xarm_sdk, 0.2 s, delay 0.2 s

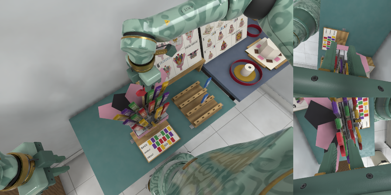R 424 -24 446, 1 -1 -100, -100 -1 -1, 22. L 358 314 436, 1 -18 -98, 100 -1 1, 22. Base. Camera 190 105 905, 38 -21 -90, -58 -82 -5
right.set_servo_cartesian([423.7, -23.6, 446.4, -179.6, -0.5, -89.6])
right.set_gripper_position(169)
left.set_servo_cartesian([358.4, 313.7, 436.3, 179.2, 10.6, 89.3])
left.set_gripper_position(167)
base.move(0.0, 0.0, 0.0)

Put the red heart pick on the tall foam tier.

right.set_servo_cartesian([406.4, -117.1, 454.7, -179.7, -0.5, -89.6])
right.set_gripper_position(337)
left.set_servo_cartesian([358.5, 312.4, 436.6, 179.1, 10.6, 89.3])
base.move(0.0, 0.1, 0.0)
